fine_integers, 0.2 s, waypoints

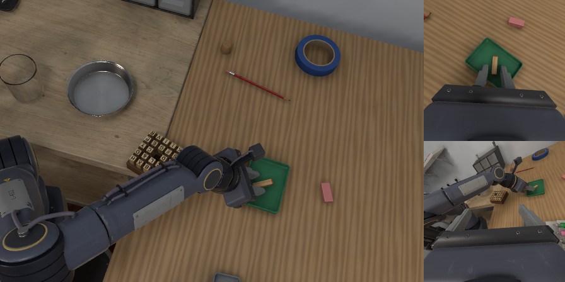R 472 -28 228, -27 91 -33, 90 12 -42, 110. L 572 253 29, 59 24 -77, 37 -93 0, 28. Camera 425 -118 983, 4 43 -90, 99 9 9
47165,-2809,22838,-14834,-12516,-5508,11000,57240,25347,2934,-27862,-5379,-10067,2811

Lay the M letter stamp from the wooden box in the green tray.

47141,-2817,22848,-14837,-12527,-5514,11000,57111,25302,4157,-27800,-5359,-10164,6811
